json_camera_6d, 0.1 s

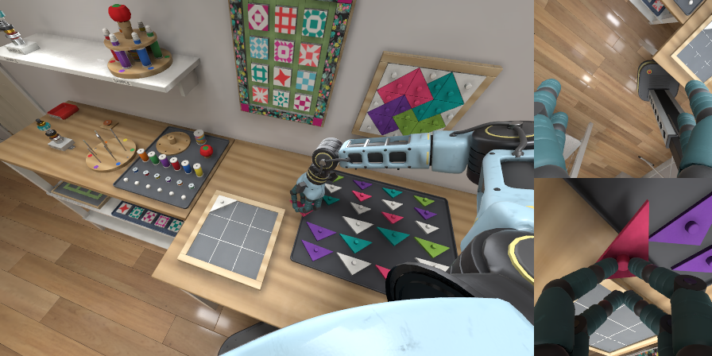R 111 90 697, -20 68 71, 47 70 -54, 8, tips 19 -12 131, 19 12 131, -19 6 130, -19 -6 130. L -515 -56 213, 0 62 79, 93 -28 22, 112, tips 19 66 131, 19 -66 131, -19 -66 131, -19 66 131. Base. Head -21 52. Camera 686, 0 -61 -79
{"right": {"position": [0.111, 0.090, 0.697], "rotation": [0.861, -0.226, 0.455, 0.468, 0.700, -0.539], "gripper": 0.008, "thumb": [0.019, -0.012, 0.131], "index": [0.019, 0.012, 0.131], "middle": [-0.019, 0.006, 0.130], "ring": [-0.019, -0.006, 0.130]}, "left": {"position": [-0.515, -0.056, 0.213], "rotation": [-0.360, -0.736, 0.574, 0.933, -0.283, 0.222], "gripper": 0.112, "thumb": [0.019, 0.066, 0.131], "index": [0.019, -0.066, 0.131], "middle": [-0.019, -0.066, 0.131], "ring": [-0.019, 0.066, 0.131]}, "base": [0.000, 0.000, 0.000], "head": [-0.368, 0.908]}

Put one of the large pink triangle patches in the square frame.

{"right": {"position": [0.038, 0.090, 0.695], "rotation": [0.776, -0.330, 0.537, 0.605, 0.631, -0.487], "gripper": 0.000, "thumb": [0.019, -0.007, 0.129], "index": [0.019, 0.005, 0.128], "middle": [-0.019, 0.000, 0.128], "ring": [-0.019, 0.000, 0.128]}, "left": {"position": [-0.515, -0.056, 0.213], "rotation": [-0.360, -0.736, 0.573, 0.933, -0.284, 0.221], "gripper": 0.112, "thumb": [0.019, 0.066, 0.131], "index": [0.019, -0.066, 0.131], "middle": [-0.019, -0.066, 0.131], "ring": [-0.019, 0.066, 0.131]}, "base": [0.000, 0.000, 0.000], "head": [-0.368, 0.908]}
